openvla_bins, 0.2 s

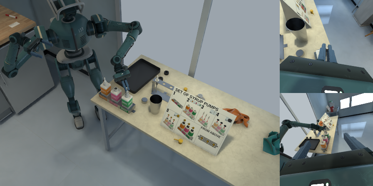R -596 -271 1560, 93 38 -2, -31 72 -62, 110. L -88 -26 1668, 36 93 0, -88 34 -33, 7. Base. Camera 1420, 1 -67 -74

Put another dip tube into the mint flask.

128 128 128 128 128 128 255 128 136 137 128 128 128 14 128 128 128
